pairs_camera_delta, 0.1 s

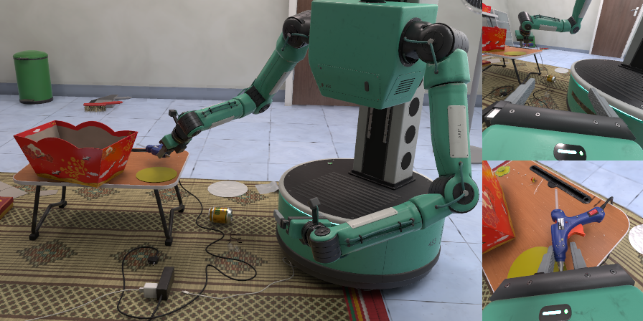R -293 -27 1900, -55 49 68, 64 -27 72, 31. L 160 156 1453, -25 -28 93, 96 2 27, 110. Camera 968, 1 -94 -35

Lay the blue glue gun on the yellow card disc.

R: position x=-6 y=+19 z=-49 rotation rx=+0.0 ry=+0.5 rz=+0.3 grip=-31 | L: position x=+0 y=+0 z=+0 rotation rx=+0.0 ry=+0.0 rz=-0.1
